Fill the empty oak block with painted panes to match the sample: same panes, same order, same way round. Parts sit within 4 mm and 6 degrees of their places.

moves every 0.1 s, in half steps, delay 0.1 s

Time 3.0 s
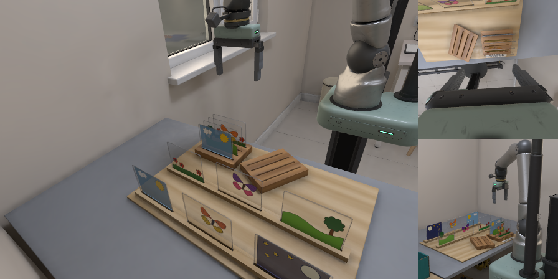C533 R517554413500600500420500560110e598467442

hold
B500496503
B500487511
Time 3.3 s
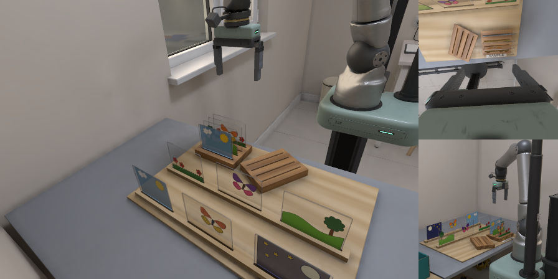C533 R517554413500600500420500560110e598467442

B501474522
B501462532
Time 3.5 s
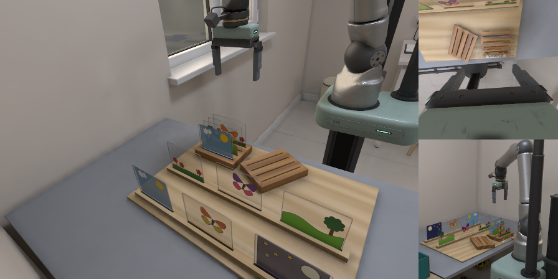C533 R515554412500600500419500559110e596467443

B499452539
B497444545
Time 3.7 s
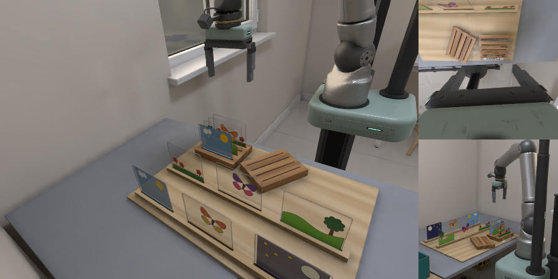C533 R510554411500600500416500554110e590467446

B496440549
B494439551
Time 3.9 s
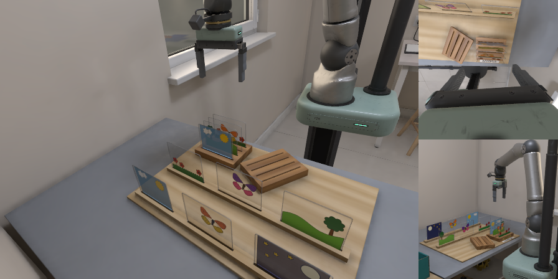C533 R504554411500600500412500548110e582467451

B491442549
B489447545
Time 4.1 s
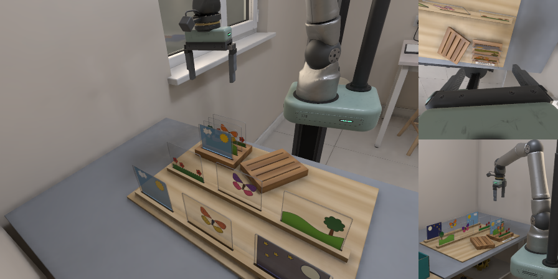C533 R498554411500600500409500541110e572467456

B489454539
B491464531
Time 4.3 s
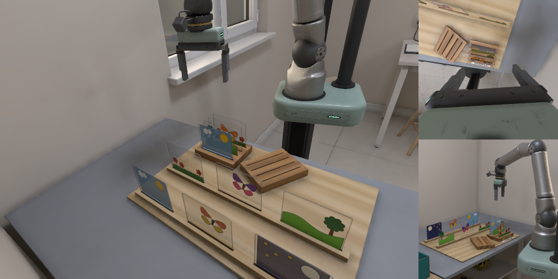C533 R493554412500600500406500534110e563467462

B493476521
B496488511
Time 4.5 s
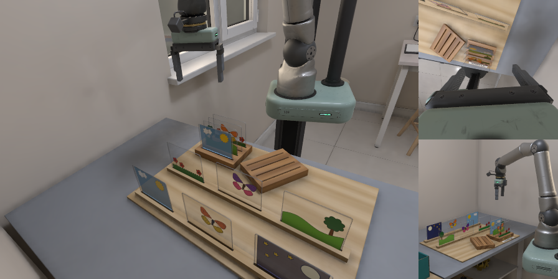C533 R490554412500600500405500530110e557467465

hold
hold
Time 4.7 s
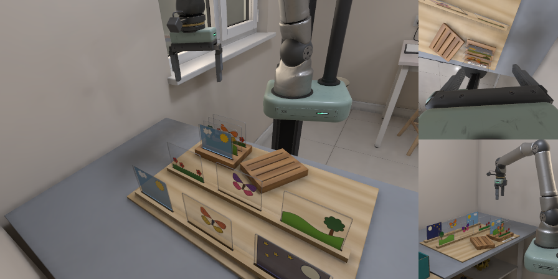C533 R489554412500600500404500529110e555467467

hold
hold
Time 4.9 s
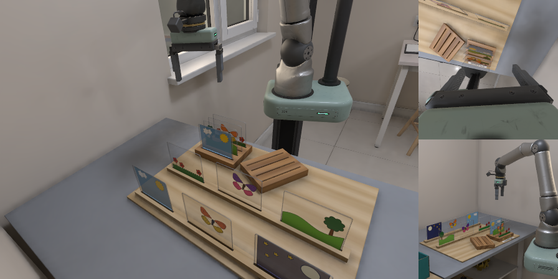C533 R490554412500600500404500529110e555467467

hold
R498502498500498500460
R490516484500486500460
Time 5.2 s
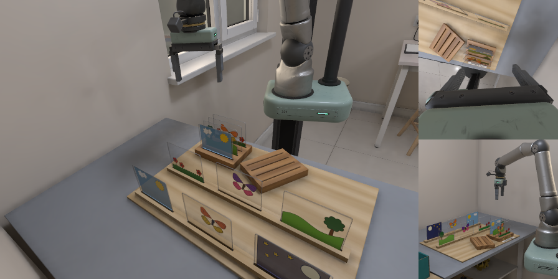C533 R490554412500600500404500529110e555467467

R482532468500468500460
R476540456500442500460
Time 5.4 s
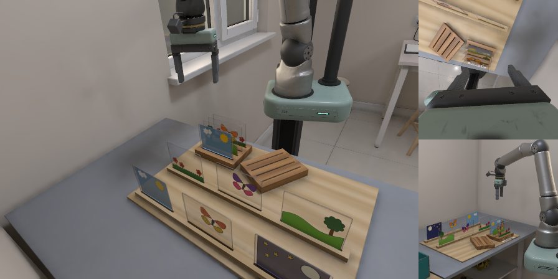C533 R489555410500600500403500525074e554467466

R474544452500420500463
R472546450500410500500
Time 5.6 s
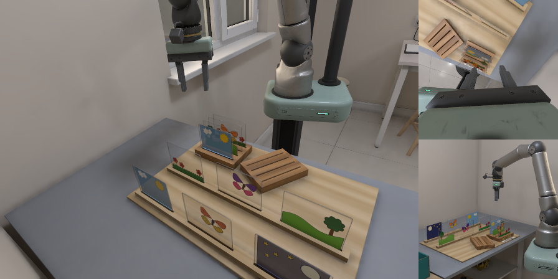C533 R486560406500600500400500504036e549469462

R472548450500410500500
R472550450498410500500
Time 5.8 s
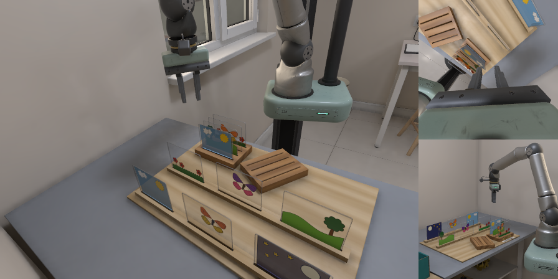C533 R482566399501600501408501462028e539475457

R470554450498416502500
R472560454498446502500
